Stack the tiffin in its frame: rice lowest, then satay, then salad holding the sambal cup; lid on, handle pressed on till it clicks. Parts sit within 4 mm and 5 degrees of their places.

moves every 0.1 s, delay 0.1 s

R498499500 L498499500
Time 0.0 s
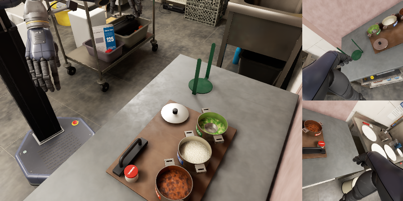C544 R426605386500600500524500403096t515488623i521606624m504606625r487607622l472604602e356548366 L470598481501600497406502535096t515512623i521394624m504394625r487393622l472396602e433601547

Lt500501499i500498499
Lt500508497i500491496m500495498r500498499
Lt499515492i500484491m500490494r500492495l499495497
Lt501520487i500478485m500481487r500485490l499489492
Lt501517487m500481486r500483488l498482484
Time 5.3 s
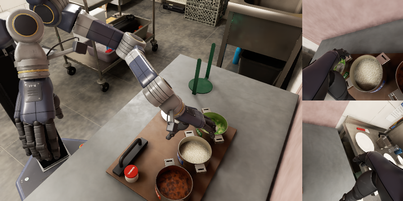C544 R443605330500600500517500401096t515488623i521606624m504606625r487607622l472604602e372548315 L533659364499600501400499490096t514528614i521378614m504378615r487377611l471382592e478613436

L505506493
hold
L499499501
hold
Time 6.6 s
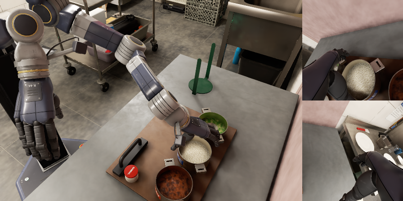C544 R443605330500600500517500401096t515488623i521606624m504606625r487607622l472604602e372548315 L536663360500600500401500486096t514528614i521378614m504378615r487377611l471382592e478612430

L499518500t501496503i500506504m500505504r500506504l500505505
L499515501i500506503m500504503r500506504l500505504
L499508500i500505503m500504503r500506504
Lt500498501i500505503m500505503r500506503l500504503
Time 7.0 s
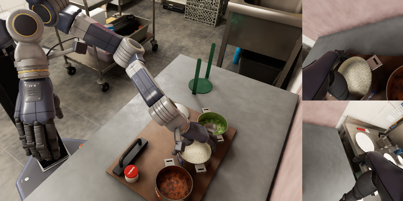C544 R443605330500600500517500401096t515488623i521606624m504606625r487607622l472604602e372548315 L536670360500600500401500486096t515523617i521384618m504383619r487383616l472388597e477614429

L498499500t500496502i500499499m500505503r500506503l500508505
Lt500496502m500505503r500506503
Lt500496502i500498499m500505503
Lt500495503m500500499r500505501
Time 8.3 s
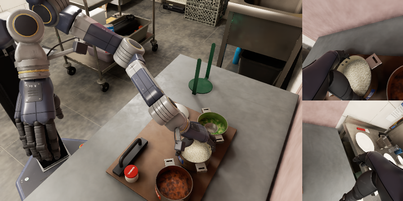C544 R443605330500600500517500401096t515488623i521606624m504606625r487607622l472604602e372548315 L536668360500600500401500486096t517512622i521388620m504388623r487392621l472397603e477614429

L500446509500502500500e512480510
L502444517500503500500e511482516
L504449526500505500500e509485523
L506458536501507500500t496481503r501507502e505489532
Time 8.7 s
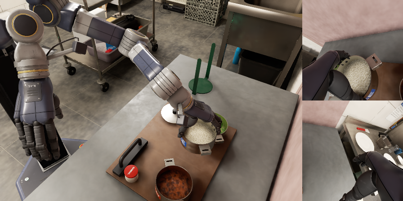C544 R443605330500600500517500401096t515488623i521606624m504606625r487607622l472604602e372548315 L537646366500600499401500489096t517512622i521387620m504388623r487392621l472398603e481607435

L508466544501509500500e501492538
L509472548500510500500e497495542
L509476550500510500500t495480503e494496542
L509478551500510500500e491497540
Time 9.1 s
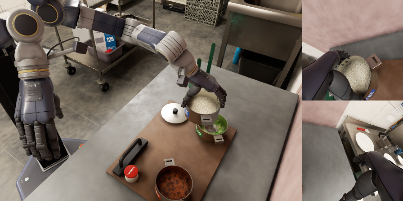C544 R443605330500600500517500401096t515488623i521606624m504606625r487607622l472604602e372548315 L541633385500600500400500503096t516513622i521387620m504388623r487392621l472397603e481604452

L510478551500510500500e489496538
L510478551500510500500e488495535
L509478551500510500500e488494532
L509478551500510500500e488493528
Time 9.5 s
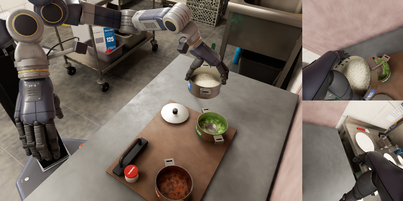C544 R443605330500600500517500401096t515488623i521606624m504606625r487607622l472604602e372548315 L546624407500600500402500519096t515513622i521388620m504388623r487391621l472397603e476602469

L509478551501510500500e489490525
L509477551501510499500
L509478551500509500500
L510478551500509500500
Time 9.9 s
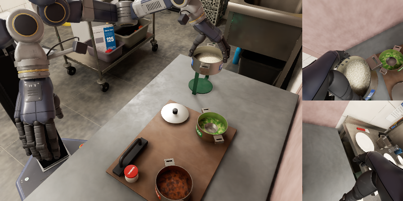C544 R443605330500600500517500401096t515488623i521606624m504606625r487607622l472604602e372548315 L550616430500600500406500533096t515513622i521388620m504388623r487392621l472397603e471599481

L510479551500510500500t496481503r502508502l500499499
L509482552500511499500e497484511
L509488551500510499500e497485509
L507506544501508499500e497496505
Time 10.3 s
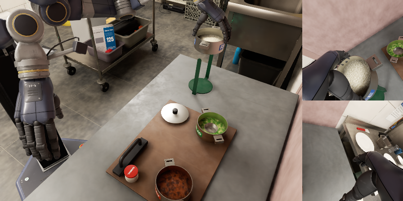C544 R443605330500600500517500401096t515488623i521606624m504606625r487607622l472604602e372548315 L554609450499600500411500546096t514513622i521388620m504388623r487392621l472399604e468593487

L505525534501507500500e496507501
L503531519500504500500e496513499
L501524507e497511499
L498512501
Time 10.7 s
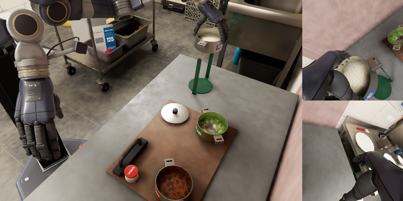C544 R443605330500600500517500401096t515488623i521606624m504606625r487607622l472604602e372548315 L557619465499600500416500554096t514514622i521388620m504388623r487392621l472399604e466595488

hold
hold
hold
L499509500500500500500t498481503
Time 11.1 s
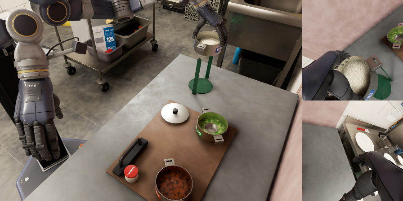C544 R443605330500600500517500401096t515488623i521606624m504606625r487607622l472604602e372548315 L557621465500600500416500554096t514514622i521388620m504388623r487392621l472399604e465597488

L500521499499500501500
L499524499
L498519500
L498512500
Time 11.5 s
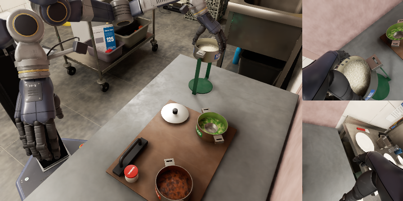C544 R443605330500600500517500401096t515488623i521606624m504606625r487607622l472604602e372548315 L558630465498600499416499554096t514513622i521388620m504388623r487391621l472399604e465601487

L498507500
hold
L498499500
hold
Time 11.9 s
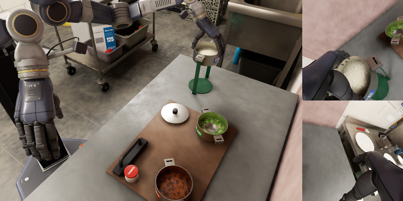C544 R443605330500600500517500401096t515488623i521606624m504606625r487607622l472604602e372548315 L558633465499600499416499554096t514513622i521388620m504388623r487391621l472399604e464603486

hold
hold
Lt498482503r501509502
hold
L497497500
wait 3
L498510500
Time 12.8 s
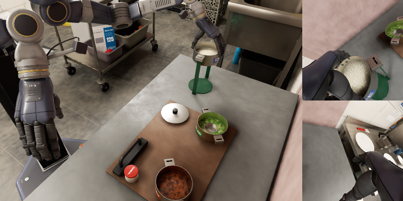C544 R443605330500600500517500401096t515488623i521606624m504606625r487607622l472604602e372548315 L557633465499600499416499554096t515514622i521388620m504388623r487392621l472399604e464603487

L499525500
L499538500e496514495
L499545500
L498549501
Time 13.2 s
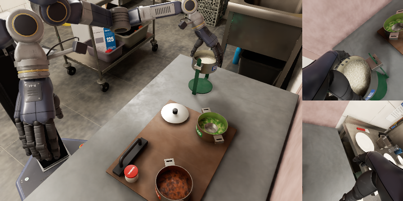C544 R443605330500600500517500401096t515488623i521606624m504606625r487607622l472604602e372548315 L557644464499600499416499554096t515514622i521388620m504388623r487392621l472399604e462608485

L498548501500501499500
L498541500
L498533499
L498521500
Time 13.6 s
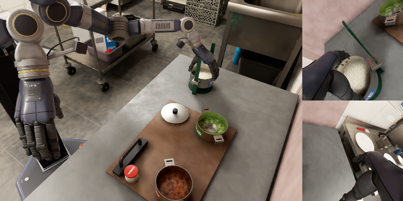C544 R443605330500600500517500401096t515488623i521606624m504606625r487607622l472604602e372548315 L557667465499600499417500555096t515514622i521388620m504388623r487392621l472399604e461615481

L498511500
L499503500
hold
L498499500t496483502i498511503m501513502r502509502
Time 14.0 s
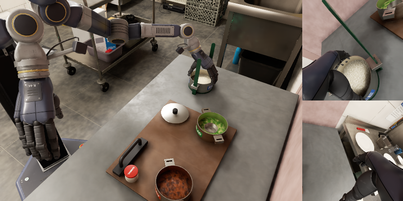C544 R443605330500600500517500401096t515488623i521606624m504606625r487607622l472604602e372548315 L557672465499600499417500555096t515514622i521388620m504388623r487392621l472398604e461617478

L498499500500500500500
L498500500t497487502i498508503m501510502r502507502
Lt499496501i500503501m500503501r501502501l500499500
Lt500501500i500499500m500499500r500499500
Lt500503499i500498499m500498499r500498499l500499499
Lt500503498i500497498m500497498r500497498l500498499
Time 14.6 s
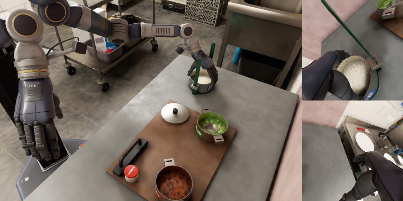C544 R443605330500600500517500401096t515488623i521606624m504606625r487607622l472604602e372548315 L557672465499600499417499555096t515516621i521386619m504386623r487390621l472398603e461617478

Lt500503498i500496497m500496497r500496497l500497498
Lt500510494i500490492m500491492r500488491l500485489
L499498501t499511493i500493494m500493493
Lt500508495i500497498
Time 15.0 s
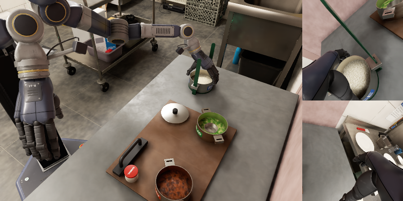C544 R443605330500600500517500401096t515488623i521606624m504606625r487607622l472604602e372548315 L557672465499600499417499555096t515520619i521381615m504382619r487385617l472394601e461617478

Lt500504497m500499499
L498497500r501499500l499497497
L498485500i500501501e501494506
L499471499
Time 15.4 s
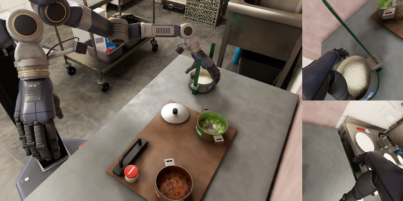C544 R443605330500600500517500401096t515488623i521606624m504606625r487607622l472604602e372548315 L557671465499600499417499555096t515529613i521378613m504377615r487377611l472383592e461617478

L498457498
L497449495500499500500
L495446489500498500500e503485510
L493449481500497500500e503485509
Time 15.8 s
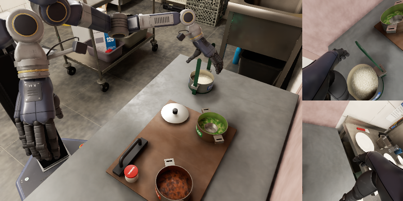C544 R443605330500600500517500401096t515488623i521606624m504606625r487607622l472604602e372548315 L557652463499600499416500554096t515529613i521378614m504377615r488377611l472383592e460613483

L488462469500495500500
L485477457500494501500
L483493451500493501500
L482505449500492500500
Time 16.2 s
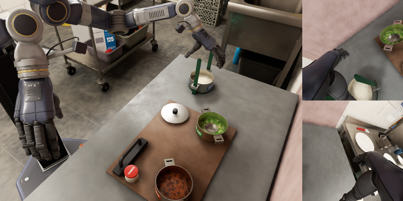C544 R443605330500600500517500401096t515488623i521606624m504606625r487607622l472604602e372548315 L552638448499600500412499547096t515529613i521378614m504377615r488377611l472383592e461610485

L482510448499492500500e500513488
L482510448499492500500
L482510448500492500500
L481510448500492500500
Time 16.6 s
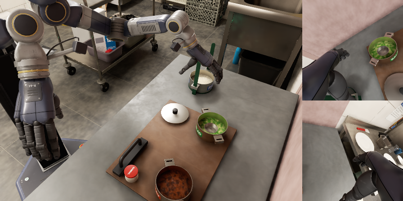C544 R443605330500600500517500401096t515488623i521606624m504606625r487607622l472604602e372548315 L545643425499600499407500536096t515529613i521378614m504377615r488377611l472383592e461616480

L482510448500492500500e511507477
L482510448500492500500e512505475
L482510449500492500500e513504471
L482510448500492500500e513503467
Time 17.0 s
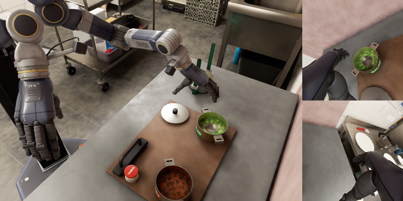C544 R443605330500600500517500401096t515488623i521606624m504606625r487607622l472604602e372548315 L538648402499600500403499524096t515529613i521378614m504377615r488377611l472383592e465620470

L482510448500492500500e513502464
L482510449500492500500e513500462
L482510449500492500500e512498459
L482509448500492499500e510496456
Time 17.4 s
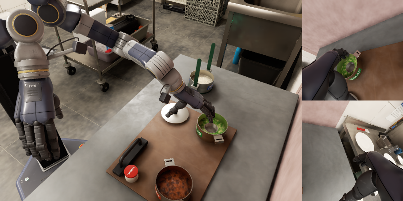C544 R443605330500600500517500401096t515488623i521606624m504606625r487607622l472604602e372548315 L531653380499600500401499512096t515529613i521378614m504377615r488377611l472383592e471621454

L482509448500492499500e507495453
L482510449500492500500e505493451
L482510449500492500500e502491449
L482509449500492499500e497489447
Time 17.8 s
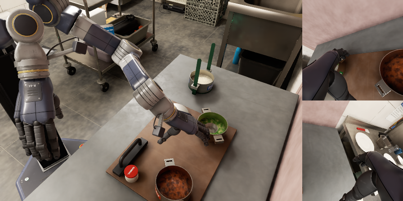C544 R443605330500600500517500401096t515488623i521606624m504606625r487607622l472604602e372548315 L524658357499600500400499500096t515529613i521378614m504377615r488377611l472383592e474618434

L482509449499492499500e493487446
L482509452499493500500
L485507462500494500500
L490504474500496500500
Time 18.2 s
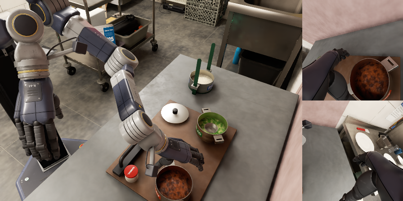C544 R443605330500600500517500401096t515488623i521606624m504606625r487607622l472604602e372548315 L518662337500600500401500489096t515529613i521378614m504377615r488377611l472383592e472613412

L495501487
L498499497
hold
hold
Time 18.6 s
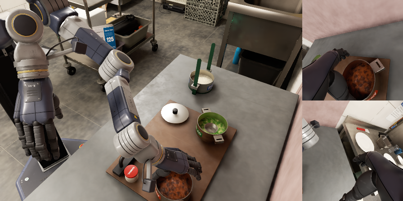C544 R443605330500600500517500401096t515488623i521606624m504606625r487607622l472604602e372548315 L515663330499600500401499485096t515529613i521378614m504377615r488377611l472383592e469610403

hold
hold
L499500501
hold
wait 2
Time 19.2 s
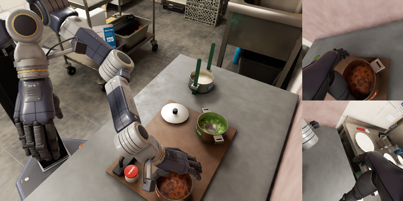C544 R443605330500600500517500401096t515488623i521606624m504606625r487607622l472604602e372548315 L516663330499600500401499486096t515529613i521378614m504377615r488377611l472383592e469611403

L499508500t500496502i500504503m500505503r500505504l500505504
L499516501t500495503i500505504m500505504r500506504l500505505
L499518501i500505504m500505504r500507504l500505504
L500515501t500497502i500506503m500505503r500507504l500507505
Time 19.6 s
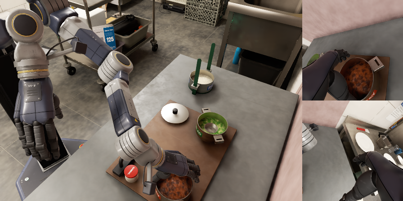C544 R443605330500600500517500401096t515488623i521606624m504606625r487607622l472604602e372548315 L516668330499600500401499486096t515525615i521382617m504381618r488382615l472388597e468612403

L499509501i500506503m500506503l500504503
Lt500498501i500505503m500505503r500504503l500505503
Lt500497502i500501501m500504503r500505503l500505503
Lt500496503i500498499m500504503r500505503
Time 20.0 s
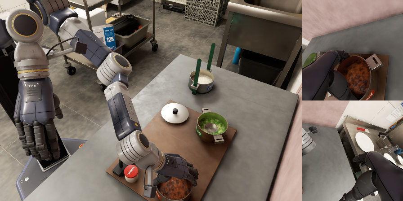C544 R443605330500600500517500401096t515488623i521606624m504606625r487607622l472604602e372548315 L516671330500600500401500486096t515522617i521386620m504387622r488388619l472394601e467613402

Lt500496503m500505503r500506502l500502501
Lt500494503m500501500r500505501
Lt500494503m500500499r500505501
Lt500490503i500505502m500505501r500501501l500498500
Lt500481504i500510504m500509502r500502501
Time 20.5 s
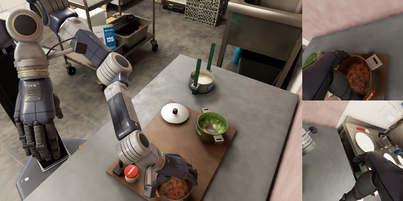C544 R443605330500600500517500401096t515488623i521606624m504606625r487607622l472604602e372548315 L516671330500600500401500486096t515518620i521385619m504389623r488393621l472397603e467613403

Lt500474505i499513505m500512503
L499500501500500499500i499511504r500506501
L500498502m501512502
L501488506500502500500
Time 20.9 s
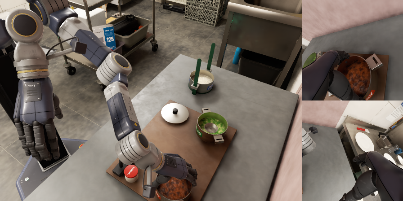C544 R443605330500600500517500401096t515488623i521606624m504606625r487607622l472604602e372548315 L516671330500600500401500486096t516514622i521388620m503389624r487392621l472396602e467613403

L503477513500503500500r501505502
L508470527500505500500e517501531
L511468539500506500500t498478504r502504501e518503542
L514470546500507500500t497479503r501506501e514505546
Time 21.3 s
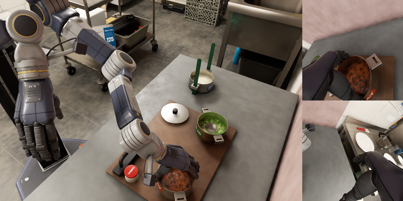C544 R443605330500600500517500401096t515488623i521606624m504606625r487607622l472604602e372548315 L518664336500600500400500490096t516514622i521388620m504389624r487393621l472396602e471614411

L514473548500507500500e509505545
L514476549500506500500e506504544
L514476547500506501500t496480503m501514502r502506502e504502541
L514476547501506500500e502500539
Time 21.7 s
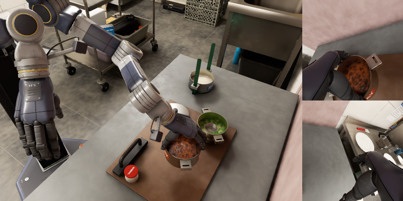C544 R443605330500600500517500401096t515488623i521606624m504606625r487607622l472604602e372548315 L523654354500600499400500499096t516513622i521387620m504388624r487392621l472396602e475617432

L514475548501506500500e500498538
L514475548500506500500t495481503r502508502e498497537
L514475547500506500500e497496535
L514476547500506500500e496495533
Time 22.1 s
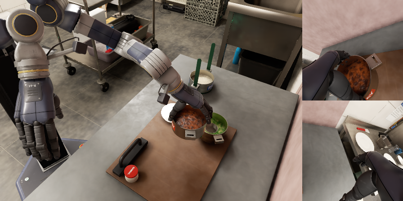C544 R443605330500600500517500401096t515488623i521606624m504606625r487607622l472604602e372548315 L530643377500600500400500510096t516513622i521387620m504388624r488391621l472396602e474617450

L513476547500507500500e495493532
L513475548501506500500e495492530
L514475548501506500500e495491527
L514476547500506500500e494490525
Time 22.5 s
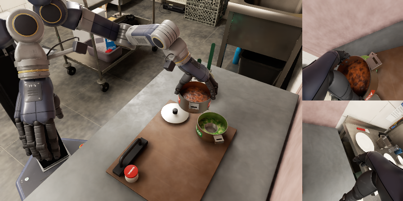C544 R443605330500600500517500401096t515488623i521606624m504606625r487607622l472604602e372548315 L537633398500600500402500519096t514514622i521388620m504389624r488392621l472396602e472614464

L514475547500506500500e494488524
L513475547500506500500t498481503m500514502e495487522
L513475547500506499500e496487520
L514476548500506499500e497485518
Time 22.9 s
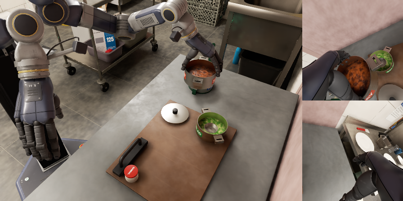C544 R443605330500600500517500401096t515488623i521606624m504606625r487607622l472604602e372548315 L543625417499600500404500528096t514514622i521388620m504389624r488392621l472396602e469610475

L514476548500506500500
L513475547500506500500
L513476547501506500500
L514479548501507499500
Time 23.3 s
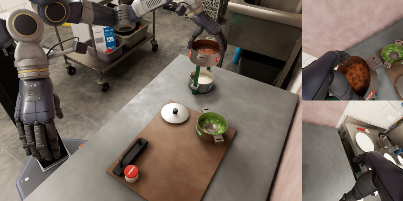C544 R443605330500600500517500401096t515488623i521606624m504606625r487607622l472604602e372548315 L550614440500600499407500538096t514513622i521388620m504388624r488392621l472396602e468603482

L514486547500507499500
L511505542500508499500
L508523532500509499500t498482503r502508502e497502503
L504529518500507500500e497506501
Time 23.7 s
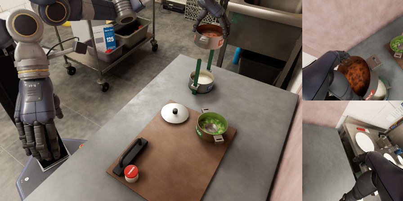C544 R443605330500600500517500401096t515488623i521606624m504606625r487607622l472604602e372548315 L556609458500600500411500546096t515513622i521388620m504388624r488392621l472396602e468597485

L501523507501504500500
L498511501
hold
L498497500500500499500
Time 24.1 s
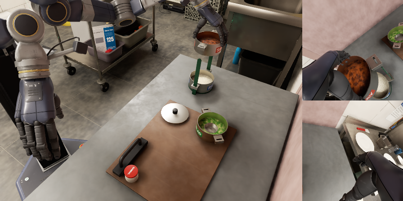C544 R443605330500600500517500401096t515488623i521606624m504606625r487607622l472604602e372548315 L558621465499600500416499554096t515514622i521388620m504389624r488392621l472396602e467600485

hold
hold
hold
hold
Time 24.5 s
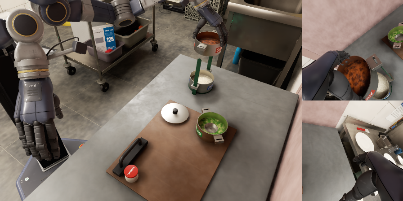C544 R443605330500600500517500401096t515488623i521606624m504606625r487607622l472604602e372548315 L558621465500600500416500554096t515514622i521388620m504389624r488392621l472396602e467600485

L497497499
L497496499t498483503i498510503m500515502r502509502
hold
hold
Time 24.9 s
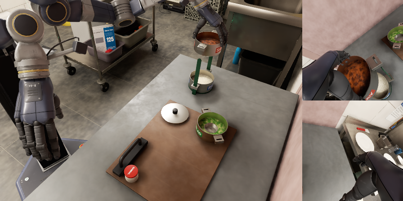C544 R443605330500600500517500401096t515488623i521606624m504606625r487607622l472604602e372548315 L557621465500600500416500554096t515514622i521388620m504389624r488392621l472396602e467600485

hold
L498509500
L498520500501501499500
L498523500
